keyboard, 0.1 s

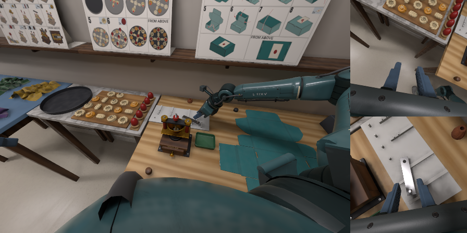R 123 451 455, -42 87 27, 54 0 84, 35. L -428 250 154, -2 86 51, 100 0 4, 32. Base. Head -20 46. Camera 531, 0 72 70, 100 0 0

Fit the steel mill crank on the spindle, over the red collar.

-
